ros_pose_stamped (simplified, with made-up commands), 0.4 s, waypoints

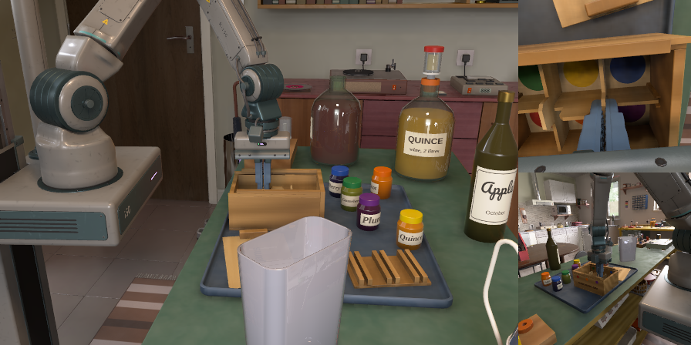R 427 49 72, 1 0 -100, -100 -1 -1, 2. Camera 478 -916 466, -6 94 -35, 100 6 -1
pose: {position: {x: 0.4267, y: 0.0493, z: 0.0719}, orientation: {x: -0.709, y: 0.705, z: -0.005, w: 0.004}}
gripper: {position: 0.0022}

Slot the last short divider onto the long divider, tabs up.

pose: {position: {x: 0.4270, y: 0.0491, z: 0.0723}, orientation: {x: -0.709, y: 0.705, z: -0.008, w: -0.003}}
gripper: {position: 0.0172}
